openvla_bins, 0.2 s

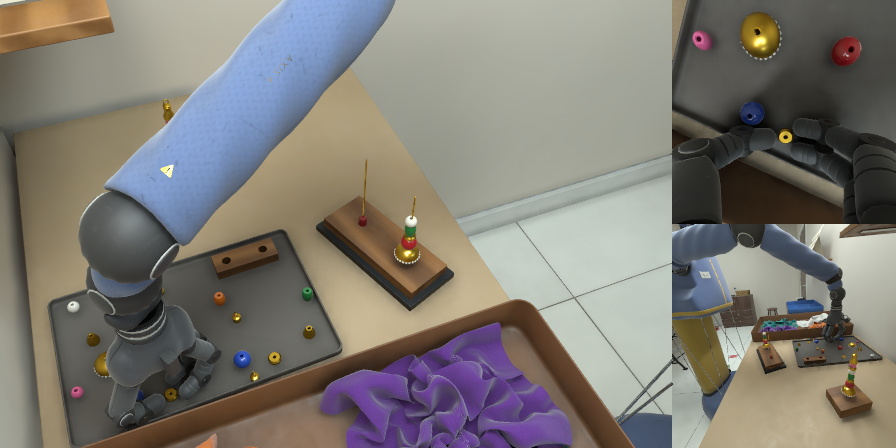R -225 233 876, -1 67 74, 68 -54 50, 17, tips 0 -20 159, 15 19 161, -15 18 160. Base. Camera 820, 1 -66 -75

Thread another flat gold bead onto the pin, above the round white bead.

128 128 128 128 128 128 10 128 133 128 128 123 128 128 124 128 128 128 128
